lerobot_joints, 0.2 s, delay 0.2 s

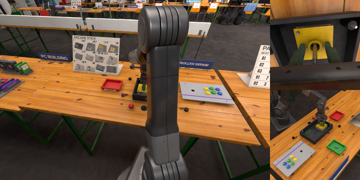R joints -39 33 85 0 62 -68, 482 253 54, 0 0 -100, 96 28 0, 46. Torso joints 380. Base. Camera -94 39 569, 67 33 -67, 45 -90 0
{"j1.pos": -38.5, "j2.pos": 32.7, "j3.pos": 84.9, "j4.pos": -0.1, "j5.pos": 62.4, "j6.pos": -67.6, "grip.pos": 42, "t1.pos": 380.0, "forward.pos": 0.0, "left.pos": 0.0, "turn_left.pos": 0.0}

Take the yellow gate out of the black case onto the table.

{"j1.pos": -38.6, "j2.pos": 32.8, "j3.pos": 84.8, "j4.pos": -0.1, "j5.pos": 62.5, "j6.pos": -67.6, "grip.pos": 21, "t1.pos": 380.0, "forward.pos": -0.1, "left.pos": 0.0, "turn_left.pos": 0.0}
